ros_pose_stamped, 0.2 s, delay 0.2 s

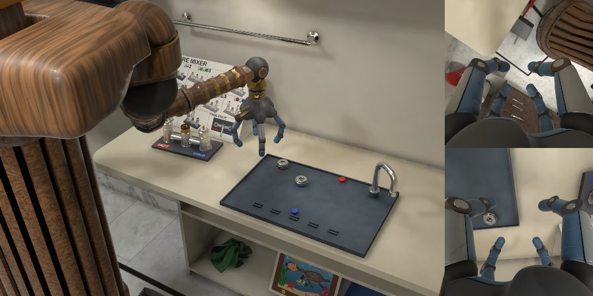R 737 -228 103, 0 0 -100, 88 48 0, 120, tips 0 -76 180, 67 0 179, 0 64 179, -65 0 179. L 436 299 276, 0 0 -100, -26 -96 0, 60, tips 0 40 179, 39 0 179, 0 -40 179, -40 0 179. Base. Camera -692 -786 1067, 75 37 -54, 40 -91 -6
right_pose: {position: {x: 0.7366, y: -0.2281, z: 0.1030}, orientation: {x: -0.508, y: -0.861, z: 0.001, w: 0.002}}
right_gripper: {position: 0.1204}
right_thumb: {thumb_x: 0.0000, thumb_y: -0.0760, thumb_z: 0.1795}
right_index: {index_x: 0.0672, index_y: -0.0001, index_z: 0.1793}
right_middle: {middle_x: -0.0003, middle_y: 0.0640, middle_z: 0.1789}
right_ring: {ring_x: -0.0647, ring_y: 0.0000, ring_z: 0.1790}
left_pose: {position: {x: 0.4365, y: 0.2994, z: 0.2755}, orientation: {x: -0.991, y: 0.133, z: -0.002, w: 0.001}}
left_gripper: {position: 0.0601}
left_thumb: {thumb_x: 0.0000, thumb_y: 0.0398, thumb_z: 0.1788}
left_index: {index_x: 0.0394, index_y: 0.0000, index_z: 0.1787}
left_middle: {middle_x: 0.0000, middle_y: -0.0398, middle_z: 0.1788}
left_ring: {ring_x: -0.0396, ring_y: 0.0000, ring_z: 0.1786}
base: {forward: 0.0000, left: 0.0000, turn_left: 0.000}

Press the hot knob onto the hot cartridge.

right_pose: {position: {x: 0.7318, y: -0.3075, z: 0.0847}, orientation: {x: -0.465, y: -0.885, z: 0.000, w: -0.001}}
right_gripper: {position: 0.0864}
right_thumb: {thumb_x: 0.0000, thumb_y: -0.0586, thumb_z: 0.1795}
right_index: {index_x: 0.0468, index_y: -0.0001, index_z: 0.1793}
right_middle: {middle_x: -0.0003, middle_y: 0.0447, middle_z: 0.1790}
right_ring: {ring_x: -0.0450, ring_y: 0.0000, ring_z: 0.1791}
left_gripper: {position: 0.0598}
left_index: {index_x: 0.0397, index_y: 0.0000, index_z: 0.1788}
left_middle: {middle_x: 0.0000, middle_y: -0.0399, middle_z: 0.1785}
left_ring: {ring_x: -0.0399, ring_y: 0.0000, ring_z: 0.1788}
